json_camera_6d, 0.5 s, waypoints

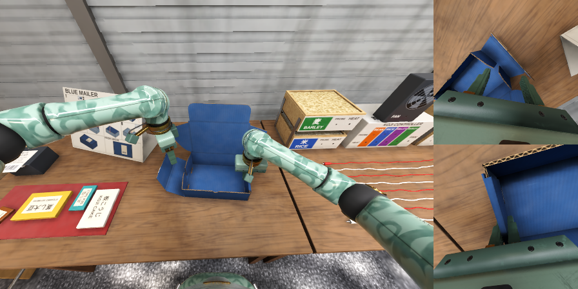R 124 135 602, 0 68 74, -100 -4 4, 10. L -171 35 529, 0 70 72, -51 -62 60, 64. Base. Head 0 46. Camera 566, 0 -69 -72
{"right": {"position": [0.124, 0.135, 0.602], "rotation": [-0.059, 0.736, -0.675, -0.998, -0.040, 0.044], "gripper": 0.010}, "left": {"position": [-0.171, 0.035, 0.529], "rotation": [-0.862, 0.365, -0.351, -0.506, -0.615, 0.604], "gripper": 0.064}, "base": [0.000, 0.000, 0.000], "head": [0.001, 0.802]}

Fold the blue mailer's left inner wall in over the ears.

{"right": {"position": [0.124, 0.135, 0.603], "rotation": [-0.057, 0.736, -0.675, -0.998, -0.038, 0.044], "gripper": 0.009}, "left": {"position": [-0.241, 0.032, 0.535], "rotation": [-0.377, 0.664, -0.646, -0.926, -0.262, 0.271], "gripper": 0.067}, "base": [0.000, 0.000, 0.000], "head": [0.001, 0.802]}
